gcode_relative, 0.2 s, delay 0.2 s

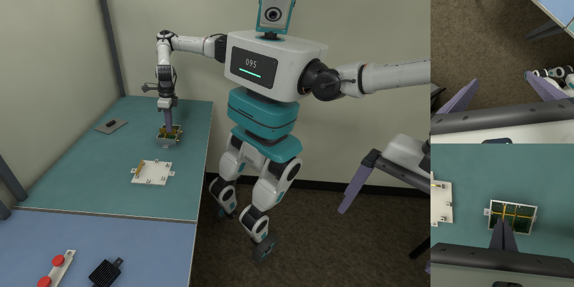R 330 -275 67, 0 0 -100, -68 -73 0, 2. L 352 529 280, 0 0 -100, 0 -100 0, 128. Base. Camera 730 492 608, -54 -60 -59, -77 64 6

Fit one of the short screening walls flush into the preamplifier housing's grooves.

T1 G91 G1 X0.1 Y0.1 Z-3.6 A0.0 B0.0 C0.0 S0.2
